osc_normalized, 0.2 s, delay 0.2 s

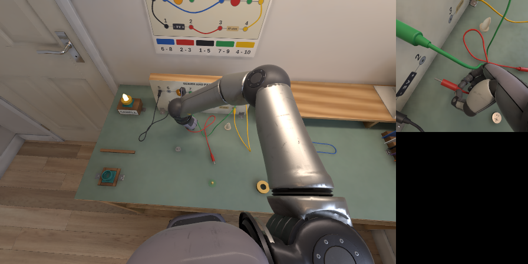R 545 -12 45, 51 38 -77, -27 -78 -56, 0, tips 14 29 91, 16 43 92, 5 37 55, -9 35 49. Base. Head -8 60. Camera 118 -11 681, 50 -7 -87, -14 -99 0

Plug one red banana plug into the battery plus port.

[0.004, -0.005, -0.004, 0.000, 0.000, 0.000, 1.00, 0.000, 0.000, 0.000, 0.000, 0.000, 0.000, 0.000, -0.001, 0.008, 0.000, -0.007, 0.007, 0.000, 0.000, 0.000, 0.000, 0.000]
